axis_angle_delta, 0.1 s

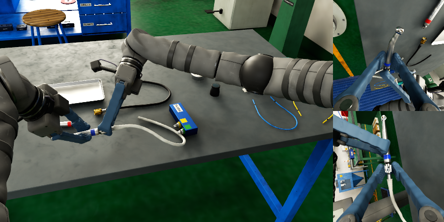R 626 -54 99, -26 82 -51, 43 -37 -82, 16. L 655 -5 101, -3 -55 -84, 75 -57 34, 13. Camera 206 290 588, 44 -64 -63, -80 -60 4

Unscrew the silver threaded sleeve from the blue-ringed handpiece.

right position: -0.1 0.1 0.2; rotation: -0.63 -0.78 0.02 21.1; gripper: 0.0
left position: 0.0 0.0 0.0; gripper: 0.0
